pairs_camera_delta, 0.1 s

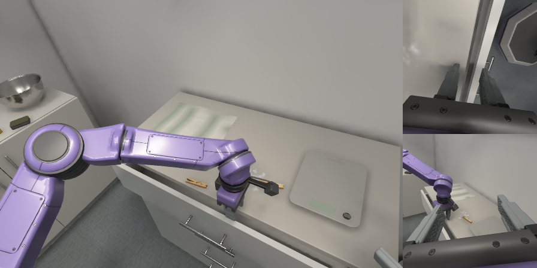R 263 122 269, -35 -54 76, 83 -55 -1, 94. L 92 205 625, 11 73 67, -52 62 -59, 37. Camera 592, -11 -74 -66

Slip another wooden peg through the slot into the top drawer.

R: position x=+0 y=+0 z=+0 | L: position x=+1 y=-10 z=-7 rotation rx=-1.3 ry=+1.5 rz=-2.9 grip=+9
